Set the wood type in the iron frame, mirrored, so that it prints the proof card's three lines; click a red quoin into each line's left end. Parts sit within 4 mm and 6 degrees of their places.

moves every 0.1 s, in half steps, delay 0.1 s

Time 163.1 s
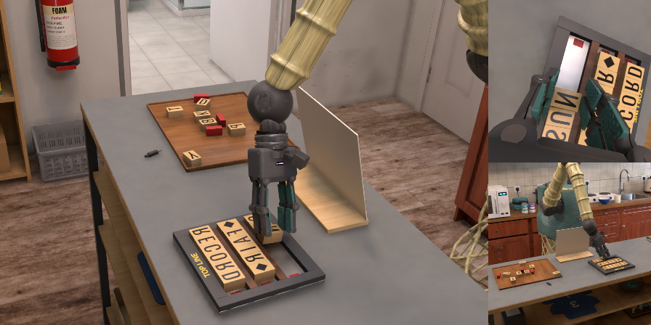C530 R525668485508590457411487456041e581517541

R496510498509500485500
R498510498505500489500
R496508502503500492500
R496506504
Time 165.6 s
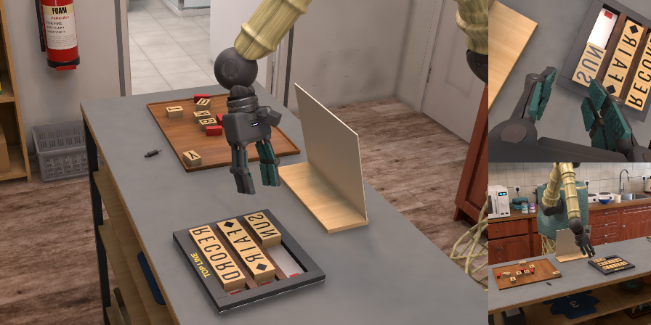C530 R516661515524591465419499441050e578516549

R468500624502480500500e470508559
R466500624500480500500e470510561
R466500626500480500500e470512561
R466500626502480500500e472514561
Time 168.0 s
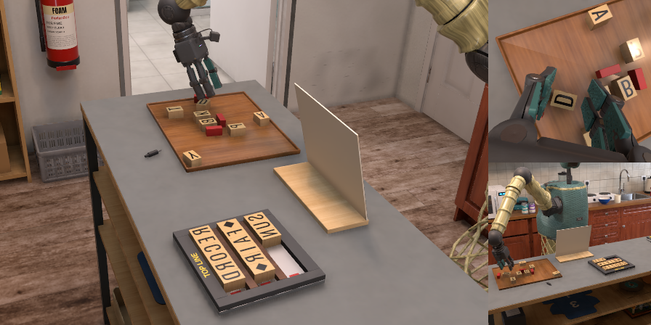C530 R484665638540591488473500404050e553541614

R500512500500498500500
R500524502
R500526502500498500500
R502520498
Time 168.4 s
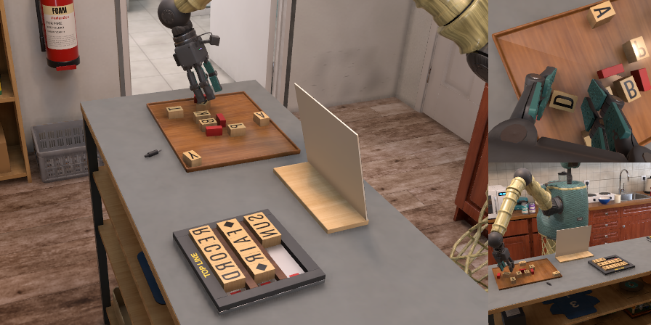C530 R484669638541591489474500404050e552543614

R502512496
R504508498
R502504498
hold
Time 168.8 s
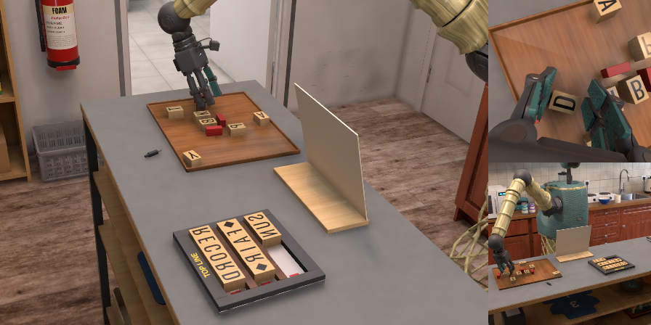C530 R484672638541591489474500403050e551544614

hold
R502500500500500500481
hold
R502500502
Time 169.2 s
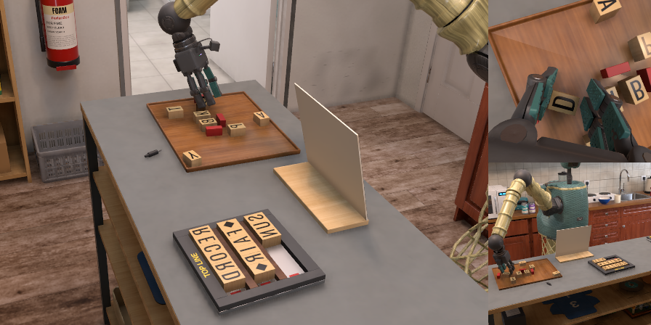C530 R484672638541591489474500403041e550545614

hold
hold
hold
R500480498
R502462496
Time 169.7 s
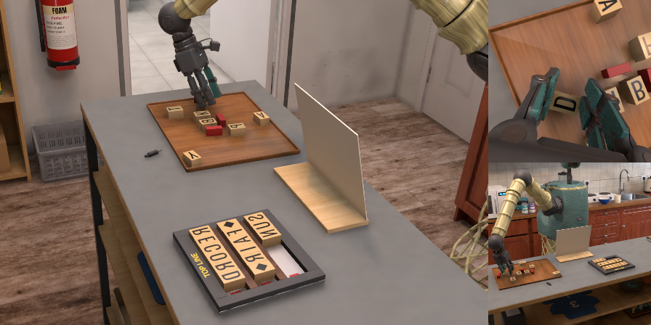C530 R484672638541591489474500403041e551545614

R506450483500502500500
R513448465500506500500
R520456436500510500500
R527470409498512500500
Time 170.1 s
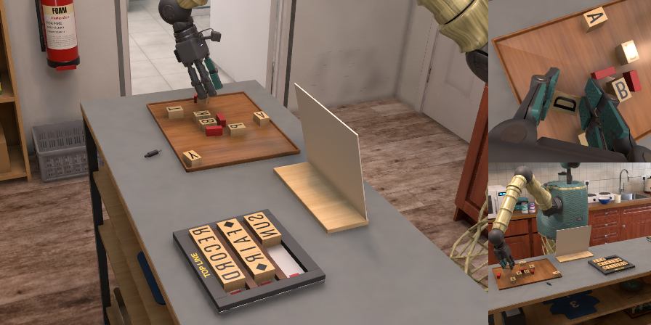C530 R485663635540591488472500404041e554538612

R531484390498516500500
R534494380496518500500
R536500378496518500500
R534500380496520500500
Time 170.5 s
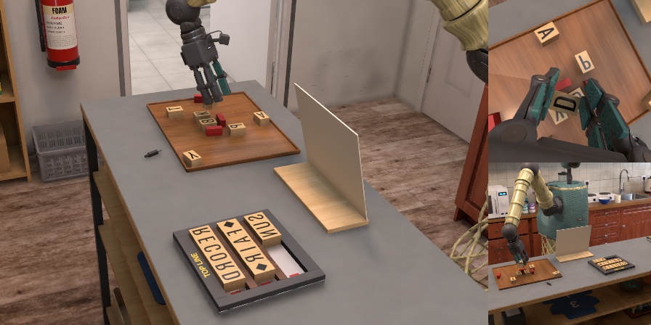C530 R492659612538591483462498408041e559529602

R532500380496520500500
R534498376496518502500
R536496376496518502500e524472441
R536498378496520500500e524476441
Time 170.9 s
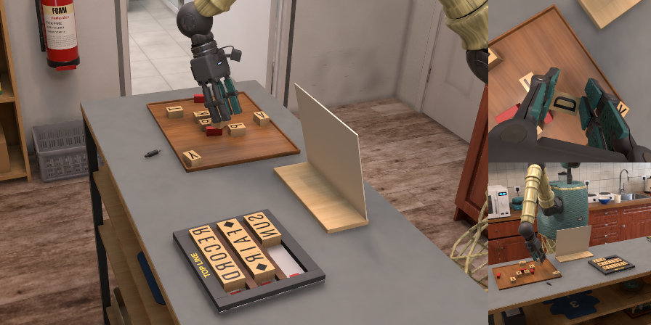C530 R499660586534591476449496414041e564523591

R534500376496520500500e523478447
R534500378496518502500
R534498378498518502500
R534496376498520502500
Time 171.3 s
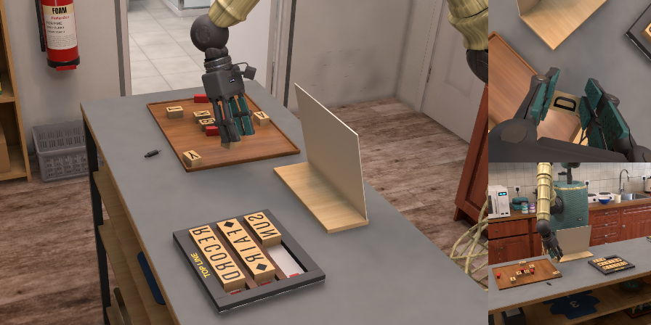C530 R506660559529591470438494422041e569518578

R534498376496520502500
R534498378496518502500
R534498378496518502500
R534498376496520502500
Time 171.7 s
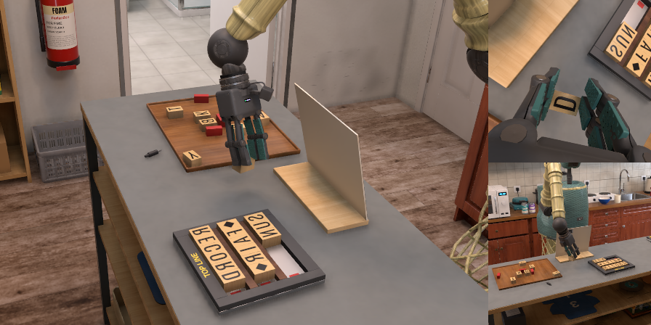C530 R513659533524591465428492431041e575514565

R534498378496520502500e530494439
R534498378496518502500
R534502376496518502500
R532504378498518502500
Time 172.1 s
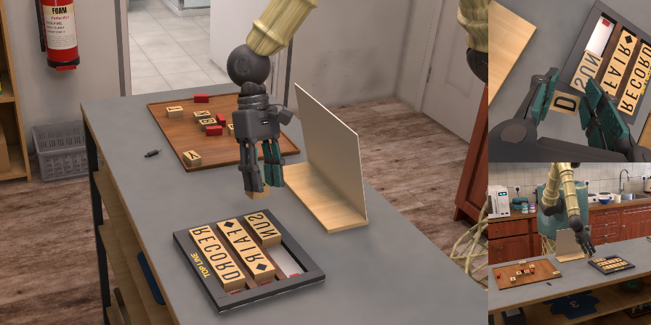C530 R521659506517590461419490442041e582513551

R529508391498516502500
R525512405498514502500
R518516434496512502500
R510514459
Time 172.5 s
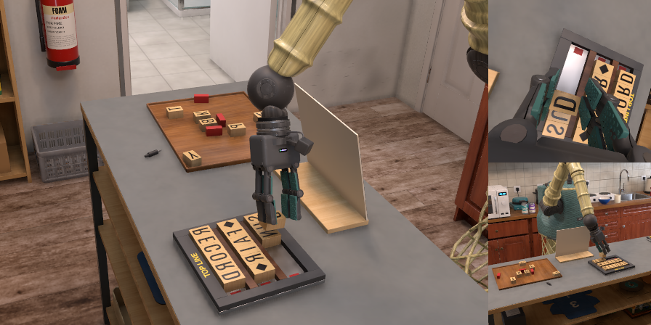C530 R527661483511590459413489453041e587514538

R504508481498502500500
hold
hold
hold
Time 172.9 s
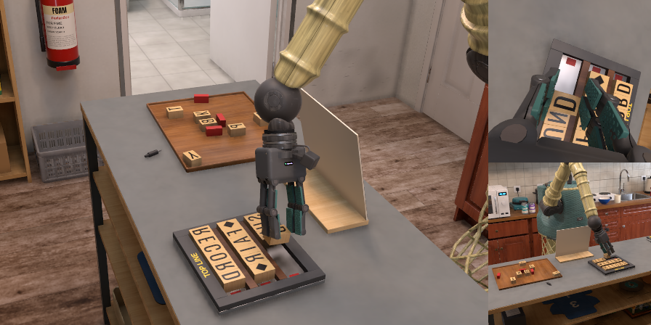C530 R529664477509590457411488455041e587515536

hold
R500504500
R500508498
R500512498
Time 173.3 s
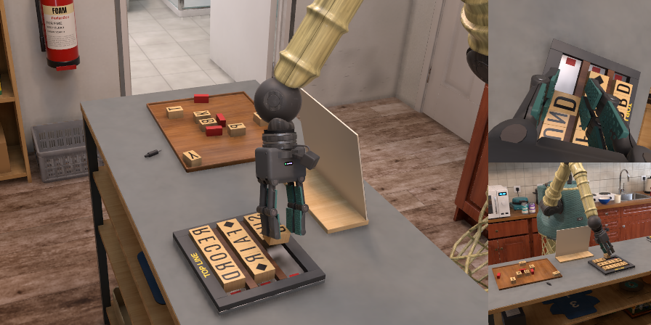C530 R528664477509590457411488455041e586515536

R500512500
R502510500500502500500
R502510500e497506494
R502510500
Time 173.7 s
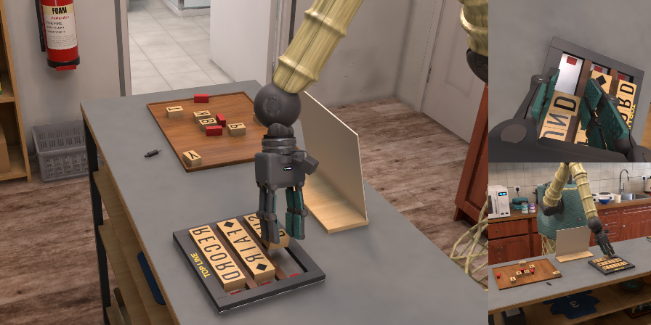C530 R528666477509590457411488456041e585517536

R502508500
R504504502
R504502502502500498500
R500504500505500491500
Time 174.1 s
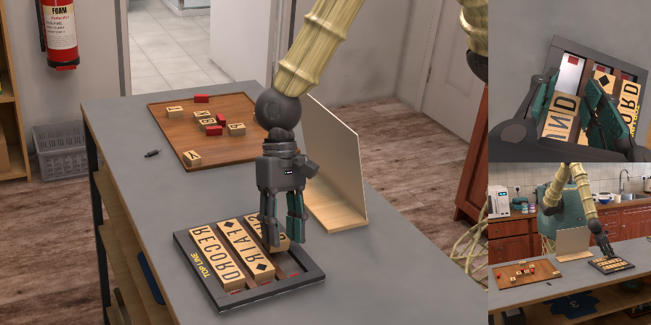C530 R529668477509590457411488456041e584518536

R498508498507500485500
R496510498507500487500
R496510500505500489500
R496508502
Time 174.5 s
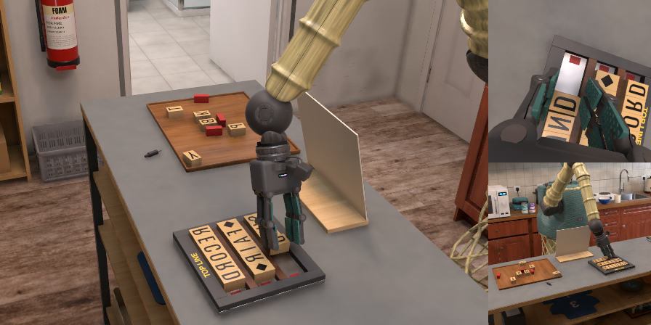C530 R528670477516591461410497456041e584521530

R496508502500500498510
R498504500500500500504
hold
R502500498
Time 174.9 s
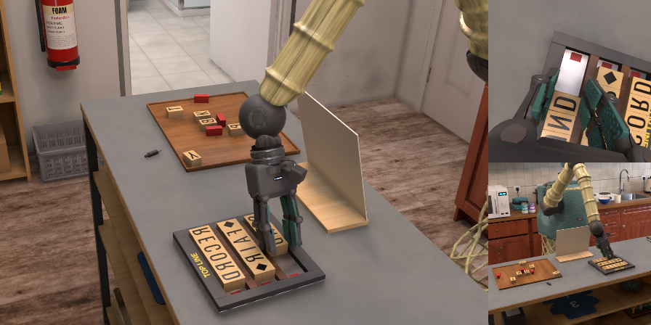C530 R527671477519591462410500455041e583523529

hold
hold
hold
hold
hold
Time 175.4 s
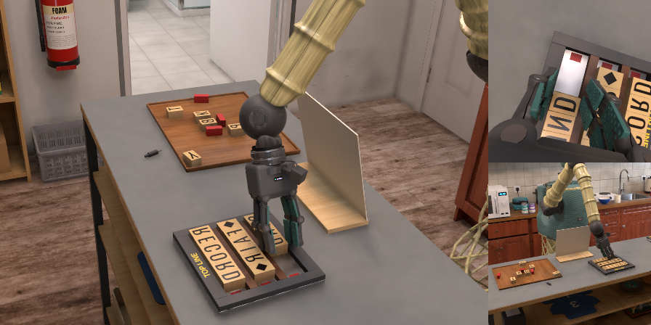C530 R527671477519591462410500455045e583523528

R500484500
R500470502
R497462514500496500500
R495462533500490500507
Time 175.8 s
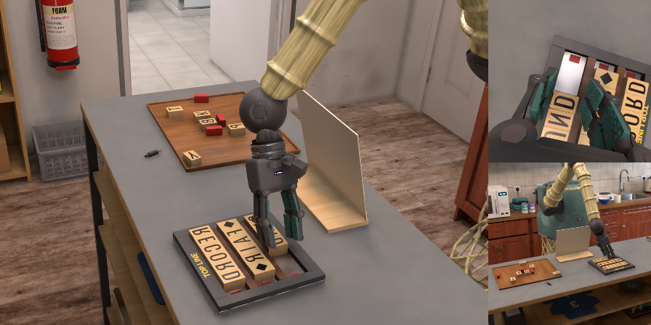C530 R527667478519591462411500455045e585521529

R486470560500480500500
R480482584500472500500e480490544
R476490603500468500500e471496551
R475498613500464500500
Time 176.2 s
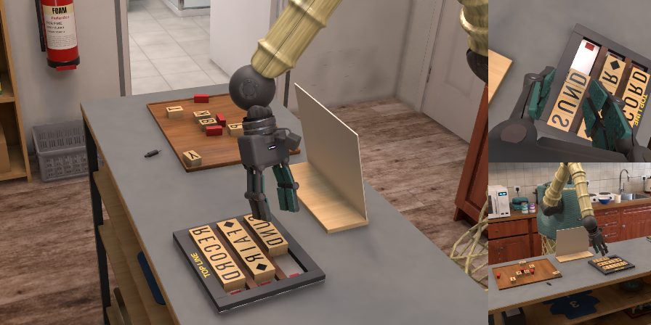C530 R524661492524591466419499441052e584517536

R475500617502462500500
R478500619502462498500
R482500618502462498500
R484502620502462500500
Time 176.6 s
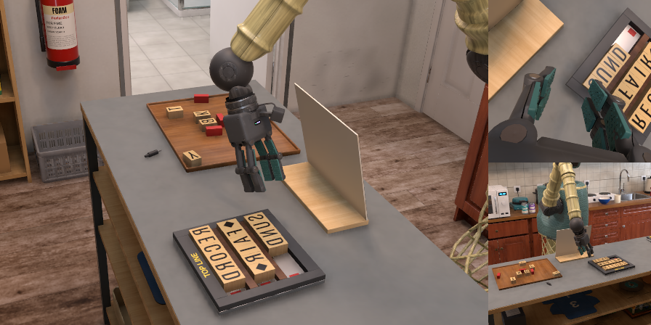C530 R519661518533590473438500421052e577517550

R486502620500462500500
R490500620500462500500e483502550
R494500621502460500500e488500543
R496500619502460500500
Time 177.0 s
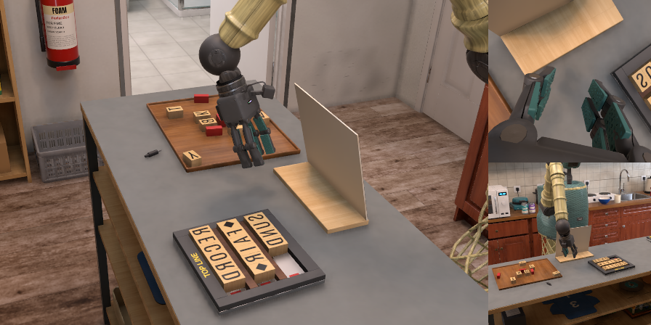C530 R517661544539590483463499407052e572518563

R500500621502462500500
R502500622502462502500
R506500622502462502500
R508500620502462500500
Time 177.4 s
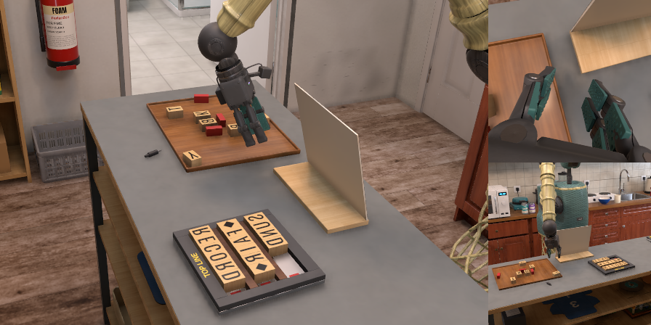C530 R517661570542591495490499400052e570517575

R510500620502460500500
R512500621502460500500
R516502621502462500500
R518504619502462500500
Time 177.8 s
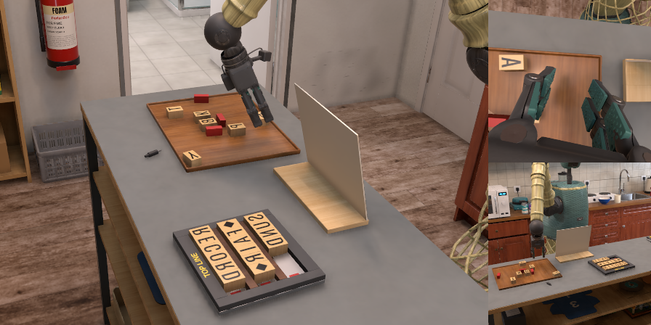C530 R519661597541591507519499402052e571516588

R517510609502466502500
R513514593502470502500
R510516565502478500500
R506514540502486500500
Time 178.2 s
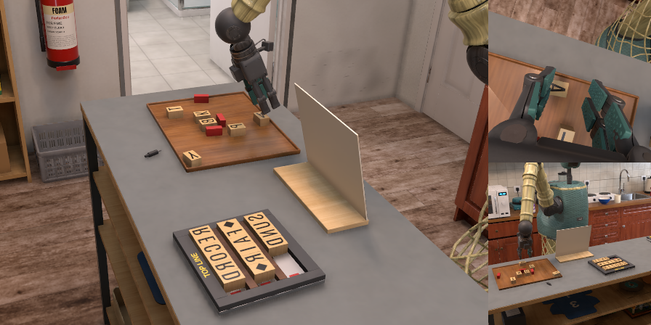C530 R523664619538591517541499409052e572516598

R502508518
hold
hold
hold
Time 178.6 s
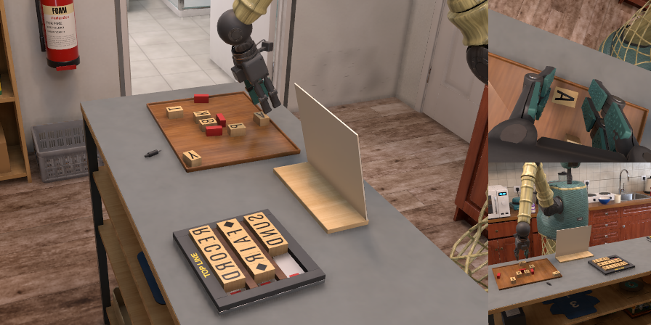C530 R523666622538591519545500411052e572517600

R502510500
R502522500
R500524500
R500520498
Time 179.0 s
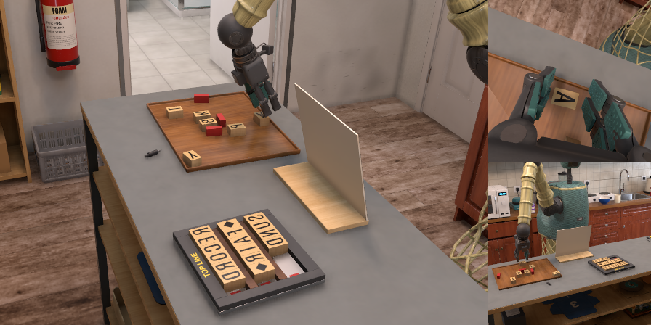C530 R523669623538591519545500411052e570518600

R502516498
R502512498
hold
hold
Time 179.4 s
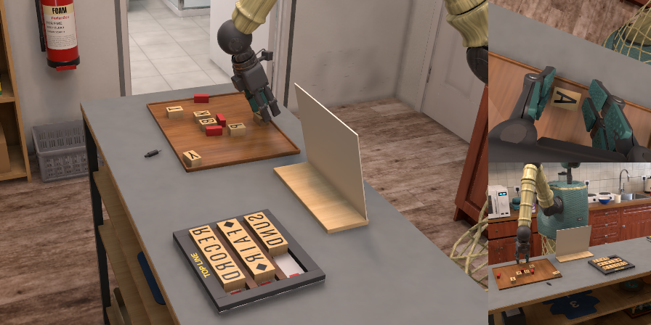C530 R523672622538591519545500411052e568520600

R502498500500500500479
R502498500
hold
R500500500
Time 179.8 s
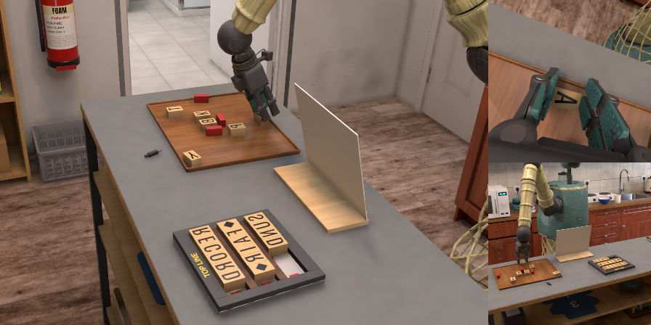C530 R523672622538591519545500411041e568520600

hold
hold
R500482500
R500462496
R500450482500506500500
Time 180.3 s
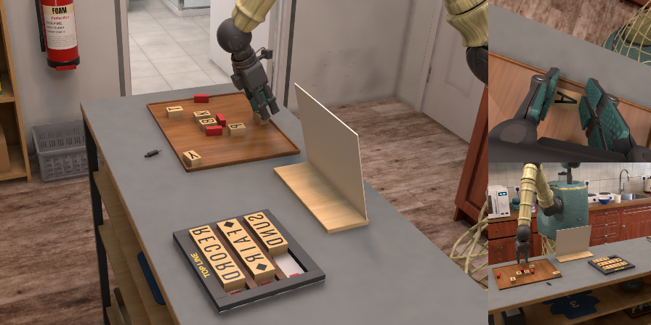C530 R523670623538591519545500411041e568519600

R498448464500512500500
R492460437500518500500
R487474409498526498500
R487488389498532498500
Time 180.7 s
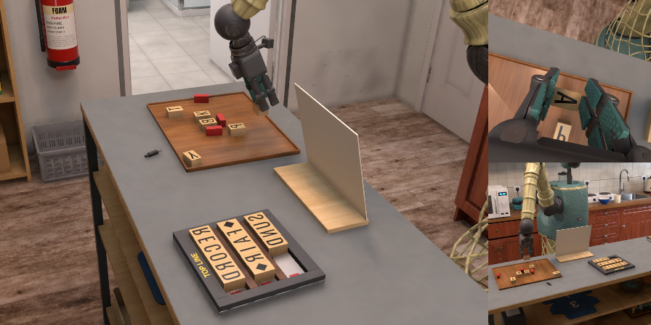C530 R522660612539591515535500406041e574514596

R488496379496536498500
R490500374496538498500
R490500374494538501500
R493500372494540501500
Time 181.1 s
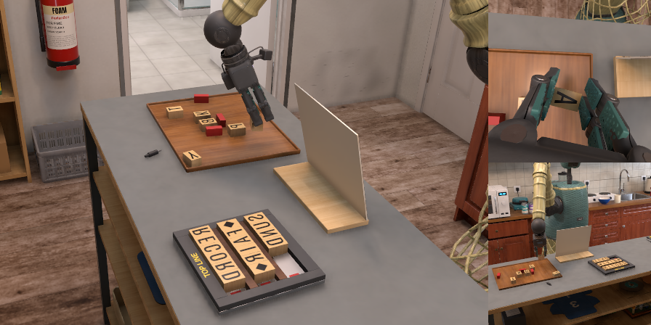C530 R519659586542591502509498400041e572515585

R496500374496540500500
R498500374496538500500
R500500373494538501500
R504500375494538501500
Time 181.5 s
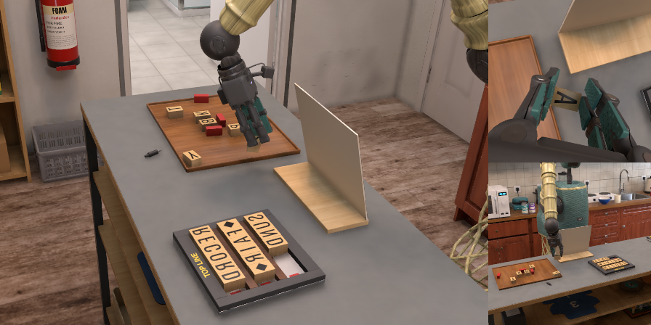C530 R518659559541591488481496402041e572516575

R508498375496540502500
R512498374496540502500
R514498376496538502500
R518500378496538502500
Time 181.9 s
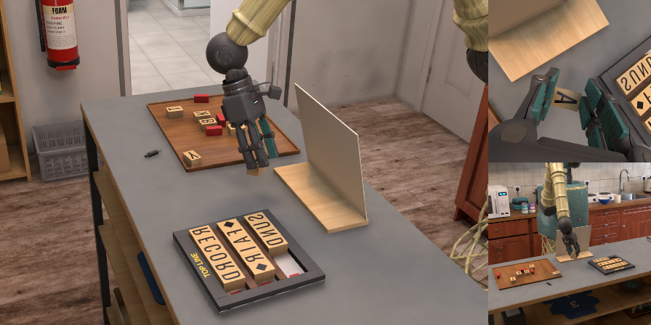C530 R519659531534591475454493411041e574515564

R520502377496538502500
R524500375496538502500
R526500375496538502500
R526502377496540502500
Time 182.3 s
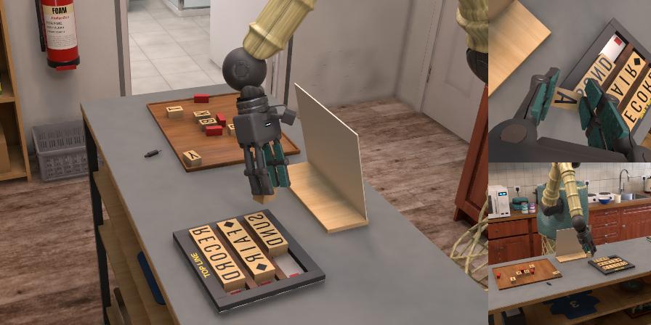C530 R523659505525591466432491427041e580514552

R528504381496538504500
R528510393496534504500
R525514407496530502500e525506449
R516516434498522502500e514508460
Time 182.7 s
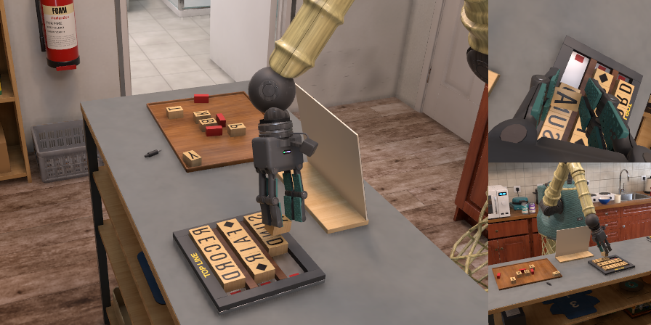C530 R529661480513590459415488448041e587514539

R510514461498514502500e504508480
R504508483
R502502496
hold
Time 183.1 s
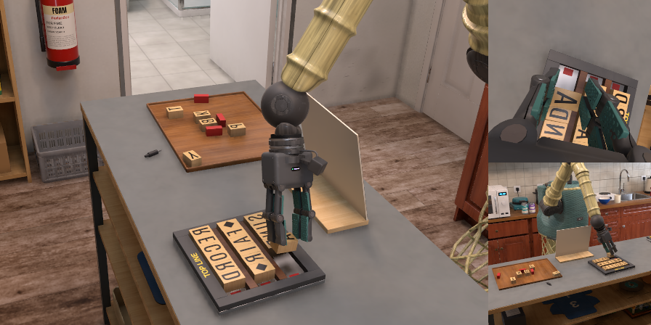C530 R531663472508590457411487456041e589515533

hold
R500500500
R500504500
R500508500
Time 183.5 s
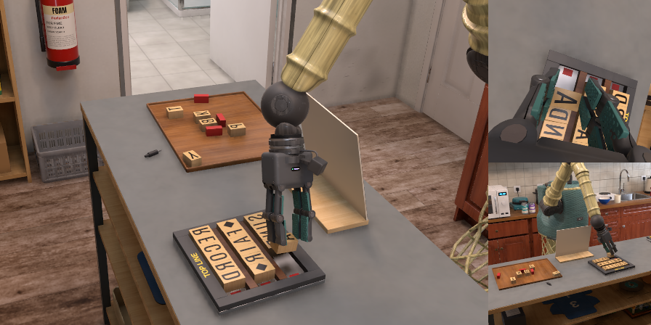C530 R531663472508590457411487456041e588515533

R500512500
R500512500
R500512500
R500510500
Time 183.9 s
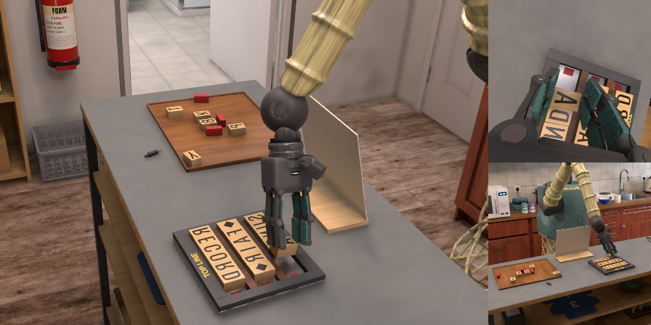C530 R531666472508590457411487456041e587516533

R500510502
R502508502
R506504501
R506502501502500496500
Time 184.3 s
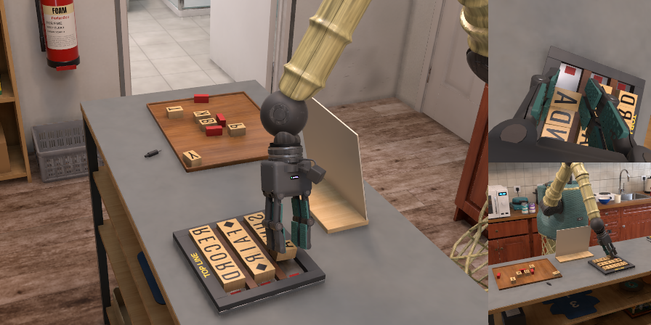C530 R531668473508590457411487456041e585518534

R500504500505500489500
R498508498507500485500
R498510498507500487500
R496510500505500491500
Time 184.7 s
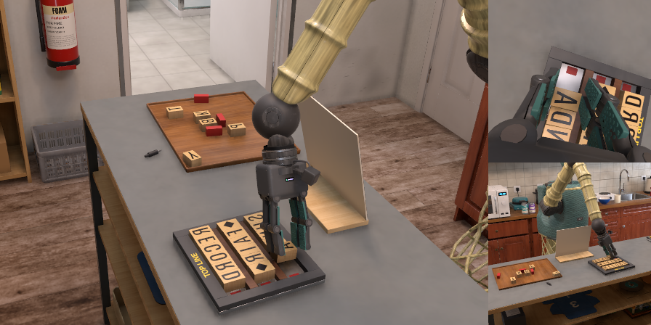C530 R531669472515590460411495455041e585520530

R496508504503500494500
R496508504502500498510
R500504500500500500504
hold
